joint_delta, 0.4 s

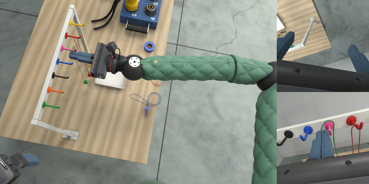R joints 77 64 -79 113 -1 -13 -95, 876 -247 1254, 81 58 0, 58 -81 0, 0. L joints 127 34 -95 105 -56 97 -108, 640 48 1462, 0 0 -100, 0 100 0, 110. Torso joints 761. Camera 528 -153 1926, 15 -24 -96, -69 -72 7

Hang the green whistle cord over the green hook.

R503531499527505504503501
